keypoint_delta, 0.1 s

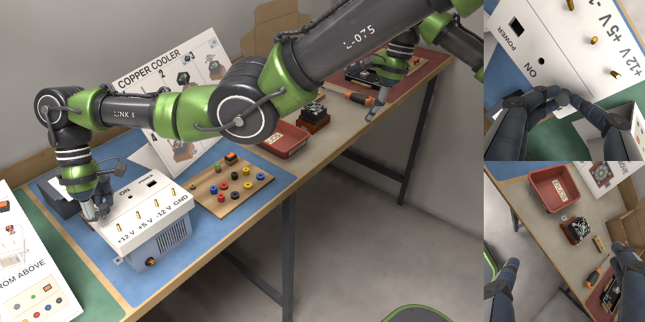R 282 531 923, -44 81 39, -21 -51 83, 126, tips 0 -75 146, 12 74 147, -12 74 147. L -333 568 574, -1 97 23, 5 23 -97, 11, tips 0 15 144, 12 -14 146, -12 -13 146. Base. Camera 703, -4 63 78, 100 7 0

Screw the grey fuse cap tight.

R500500500i500500500m500500500 L481499507521498502547504472t500489496i500508497m500508497 B500500500
